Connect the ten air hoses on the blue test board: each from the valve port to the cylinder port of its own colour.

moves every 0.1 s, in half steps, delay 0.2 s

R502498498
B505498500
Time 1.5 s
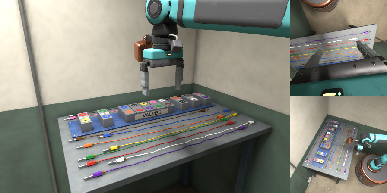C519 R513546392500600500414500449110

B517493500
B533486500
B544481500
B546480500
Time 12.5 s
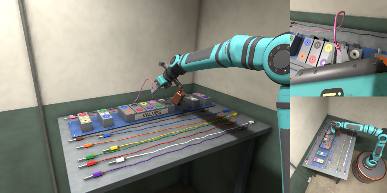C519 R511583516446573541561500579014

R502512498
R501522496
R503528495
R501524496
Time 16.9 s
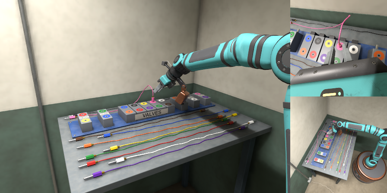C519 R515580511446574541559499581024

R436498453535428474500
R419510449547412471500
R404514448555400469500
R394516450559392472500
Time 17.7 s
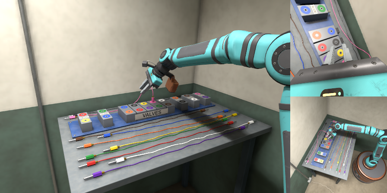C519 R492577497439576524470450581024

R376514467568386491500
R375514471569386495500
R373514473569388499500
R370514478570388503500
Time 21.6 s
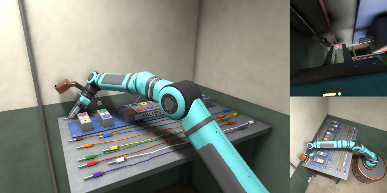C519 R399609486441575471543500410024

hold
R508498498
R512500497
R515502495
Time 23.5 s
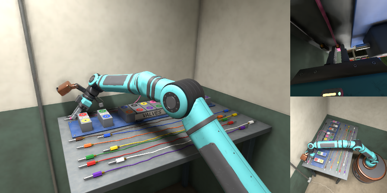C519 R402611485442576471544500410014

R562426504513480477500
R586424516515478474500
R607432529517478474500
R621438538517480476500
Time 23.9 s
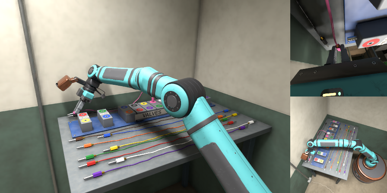C519 R407603485451582472550500413014

R629446545517480476500
R632450548517480476500
R632452550517478476500
R634450550519478477500
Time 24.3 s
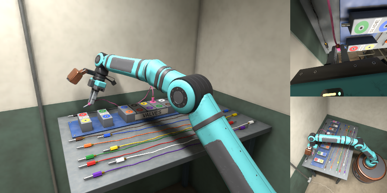C519 R429592492468592476562500421014

R634450550519478477500
R634452550522480479500
R635454552522480479500
R636456549522480481500
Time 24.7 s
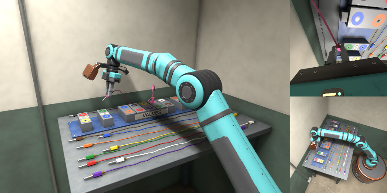C519 R451584501484597483571500430014

R637458551522478481500
R637462551524478480500
R637466551526478480500
R637468551527480482500
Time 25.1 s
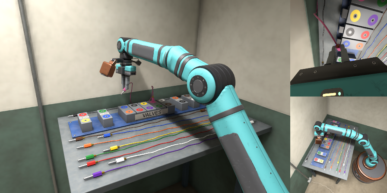C519 R474577510496600495579500439014

R637470551527478482500
R637472553527478484500
R637476553529478483500
R637478553529478485500
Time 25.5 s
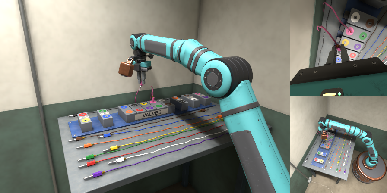C519 R497572519506599510586500450014

R637482553530478487500
R637484551530478487500
R637488551530478489500
R635490552530478489500
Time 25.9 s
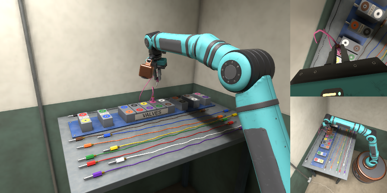C519 R521568528512595528592500461014

R635492552531476491500
R633496552531478491500
R635496552533478493500
R632496550533478493500
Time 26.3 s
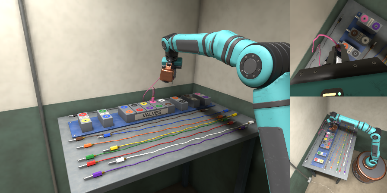C519 R544567538512588546597500474014

R632496550532478495500
R630496549532478495500
R621504546530480497500
R608516543528482498500
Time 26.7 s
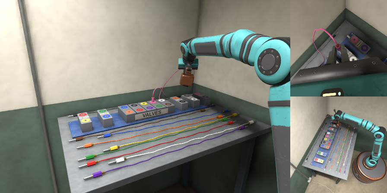C519 R566567547508578562599500487014

R581536531520486500500
R556554520514490499500
R529566510
R513568503504498499500
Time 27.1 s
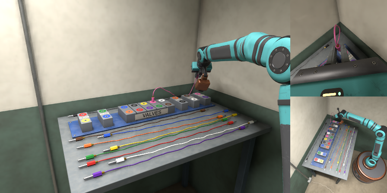C519 R584571554502568574600500498014

R504556499
R501540496
R499520496
hold
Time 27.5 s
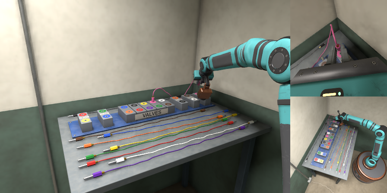C519 R587582555501566575600500499014

R500500498
hold
hold
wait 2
R497496497
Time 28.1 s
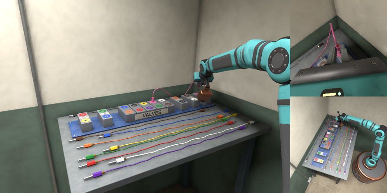C519 R587584555501566575600500499014

hold
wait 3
R500502498
R498508498
R495516497
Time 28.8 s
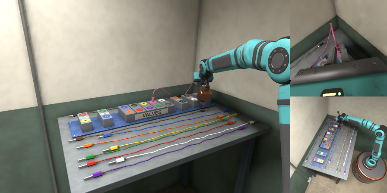C519 R586584555501566575600500499014

R495518497
R497518497
R499514496
R500512498
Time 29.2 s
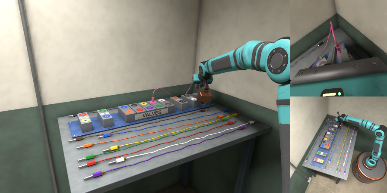C519 R586587555501566575600499499014

R500510498
R500508498
R498508498
hold
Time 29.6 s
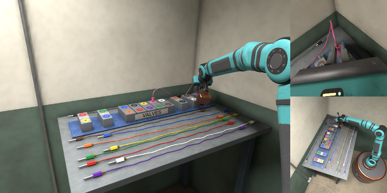C519 R586590555501566575600499499014

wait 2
R500500498
R500506498
R500512498
R498516498
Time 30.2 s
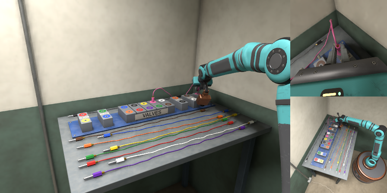C519 R586591555501566575600499499014

R498518498
R498518498
hold
hold
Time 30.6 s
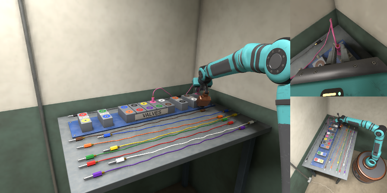C519 R586593555501565576600499499014

hold
R498502498
R498496498498500500510
R498494498498500500505
hold
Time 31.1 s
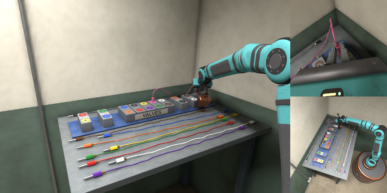C519 R586593555501565576600499499014

hold
hold
R501490496498500500500
R499484496494502501500
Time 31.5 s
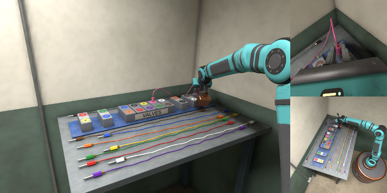C519 R586593555501566575600499499019

R500474498488504501500
R500468500484506502500
R499472506486506501500
R500478510
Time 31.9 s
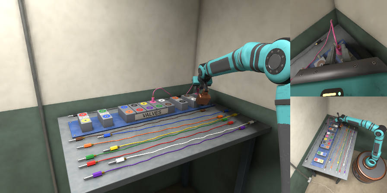C519 R586590555502569572600500497019

R500488508496502499500
hold
hold
R500496498500500500481
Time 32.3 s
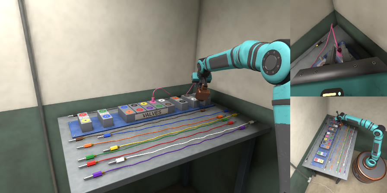C519 R586588557503573568600500495019

hold
hold
hold
hold
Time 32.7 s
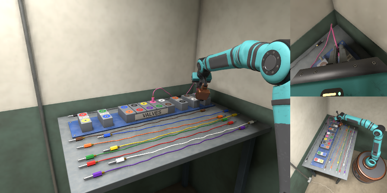C519 R586588557504573568600500495007

hold
R500502498
R500508498
R500518498
R500528498498500500500
R500538500
R500544500492500500500
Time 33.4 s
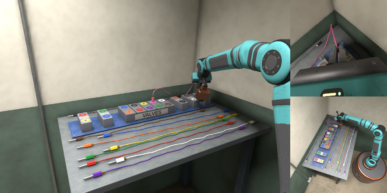C519 R586588557503572569600500495007

R498548502
R498540502492500500500
hold
hold
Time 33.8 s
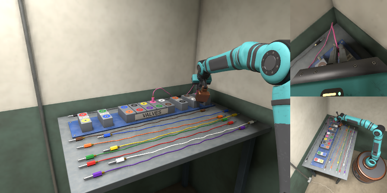C519 R586591557504573568600500495007

R498516500496500501500
R498500498500500500500
R500496498
R500494498500500500521
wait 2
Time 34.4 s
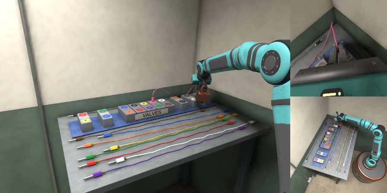C519 R586591557504573568600499495008

hold
R499492494
R498482492
R499462486
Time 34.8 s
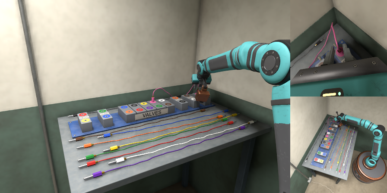C519 R586590557504573568600500495028

R499434478
R497410470500502502500
R496396464499506504500
R496398462498514509500
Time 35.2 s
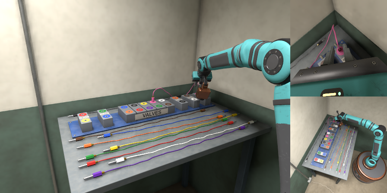C519 R586584555504573568600500495028

R494422466494528518500
R491448471492544528500
R488478476493566543500
R487496478495582552533
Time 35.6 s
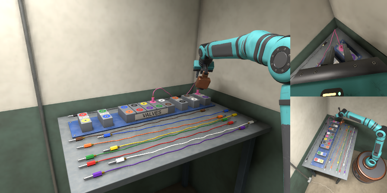C519 R585568549505575566599506485028

R483504481501594557500
R482508486505598558500
R480510492509600557500
R479514499513602557500
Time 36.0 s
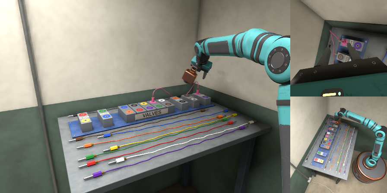C519 R583567546511579560580529447053

R478514503514604554500
R475518508518604551500
R474518510522604550500
R474520514525604548500
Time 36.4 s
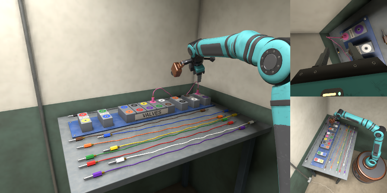C519 R579570546521581555513553416061

R473520516529604547500
R472522521532604544500
R472524523536604543500
R469524527540604542500
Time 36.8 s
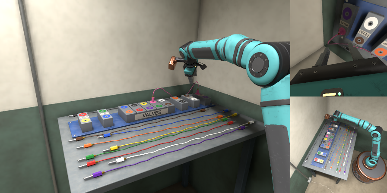C519 R575574549531581550449558437061

R468526530545604543500
R466530532549604542500
R463532535550604540500
R462534539553600537500
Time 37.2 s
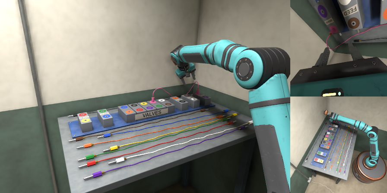C519 R571578553539579547414550487061

R462536541555592533500
R465540543553582527500
R470544542548566520500
R479552542538550512500
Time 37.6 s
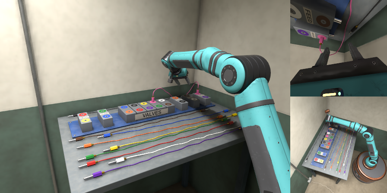C519 R563586561550575544420519557061

R488560540526532504500
R497558533515520501500
R501546524
R503528514
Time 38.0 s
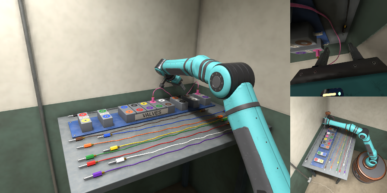C519 R560595568557569544440499580061

R501510504
R500502500
hold
hold
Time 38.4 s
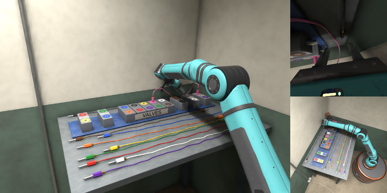C519 R560601571559568544442498582061

hold
R500502502502498502472
R500508508504492501500
R501518514506486501500
R500526518507482503500
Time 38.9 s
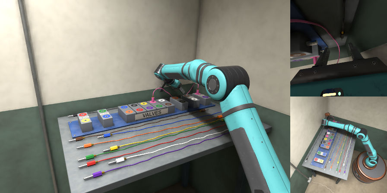C519 R560601571558568544442497581059

R500534518507482503500
R500534518507484503500
R500530510
R501522506
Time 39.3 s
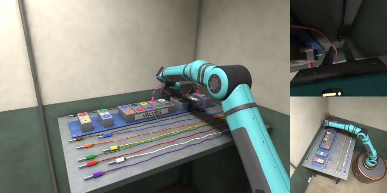C519 R560605575553567551435494576033

R500514500502498500500
R500506500
hold
R501498496
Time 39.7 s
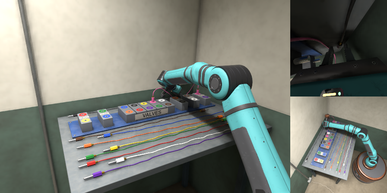C519 R561611576551566555432492573033

R504498489500504500500
R506498480498508500496
R506498474496520499500
R506498472491530498497
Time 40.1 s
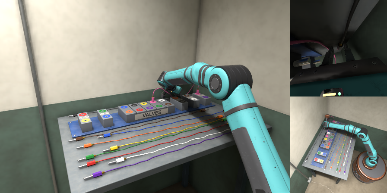C519 R561611576551566555432492573032

R503500475489538496500
R500502482489540496500
R499502488491528496500
R498502492495516497500
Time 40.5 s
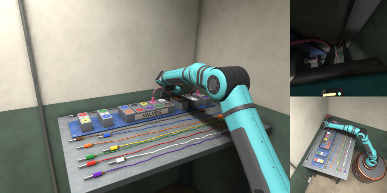C519 R562611572559568545443496582025

R497502495498504500475
hold
hold
hold
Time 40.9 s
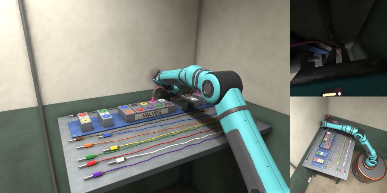C519 R562612571565568534454500589015

R500502498500500500500
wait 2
R499494496499500504500
R500482492497502507500
R500460484493506514500
R503436475492510518500
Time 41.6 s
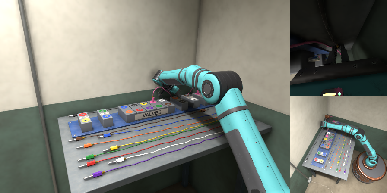C519 R562612571565568534454500589014

R501414467488514527500
R497406460487516532500
R493402452486516536500
R492408448484518538500
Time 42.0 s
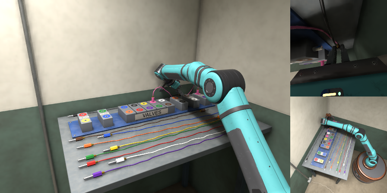C519 R562605568561574529457500591014

R492416446486518540500
R490426447486520540500
R492436444488520540500
R494446444489518541500
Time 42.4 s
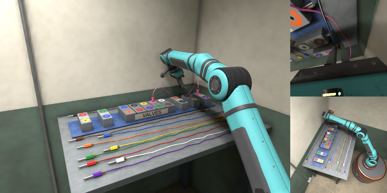C519 R561588560543589515468499595014

R495454444489518541500
R495460444491518543500
R496466446491520543500
R494470446493520543500
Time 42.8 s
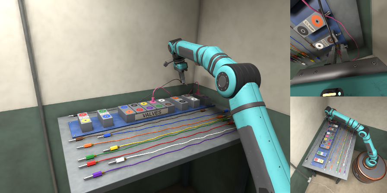C519 R560578550521598505479499598014

R496472446495518542500
R494476446497518542500
R494480446497518542500
R492484446499520543500
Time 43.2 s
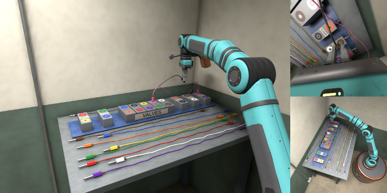C519 R559574543499600500490500599014

R491488449499520543500
R491490449501520543500
R489494451503518540500
R489496451503518540500
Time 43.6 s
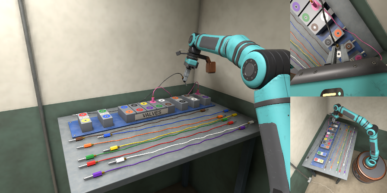C519 R558571533471596501502500600014

R489500451505518542500
R489506453507518539500
R493522459506516536500
R493538467506512527500
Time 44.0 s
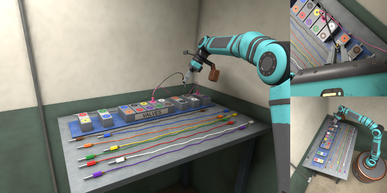C519 R556571526451587505512500599014

R495554477504508518500
R497558486502504510500
R498548492
R499534496
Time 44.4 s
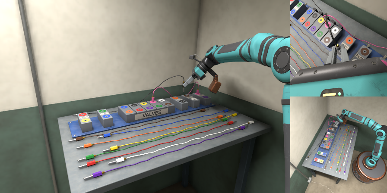C519 R555577519435574514521500598014

R500516498
R499506496
hold
hold
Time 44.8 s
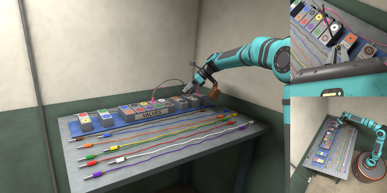C519 R555584518433573515522501598014

hold
R500504498
R497512497
R497522497498500502500
R497526497
